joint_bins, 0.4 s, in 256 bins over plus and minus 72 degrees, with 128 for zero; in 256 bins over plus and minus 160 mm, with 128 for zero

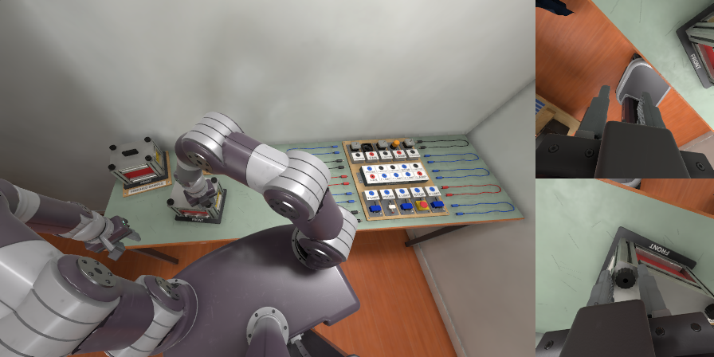R joints -39 34 38 80 1 28 -149, 376 68 148, -1 0 -100, -13 99 0, 34. L joints 28 10 37 115 1 17 -14, 314 324 217, 1 0 -100, 25 -97 0, 39. Torso joints 826. Base. Camera 3 -24 885, 45 -20 -87, -39 -92 0

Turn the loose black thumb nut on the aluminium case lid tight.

128 128 128 128 128 128 166 41 128 128 128 128 128 128 128 106 128 128 128 128
